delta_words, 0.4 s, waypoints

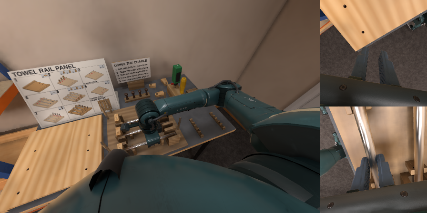R -40 463 210, 0 100 1, -34 -1 94, 15. L -481 360 21, 0 100 -1, 90 0 -43, 20. Base. Head -20 48. Camera 527, 0 74 67, 100 0 0

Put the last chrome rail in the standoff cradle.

R left 11 down 1 near 4 tipaway 0 close 15 L right 0 B500501500
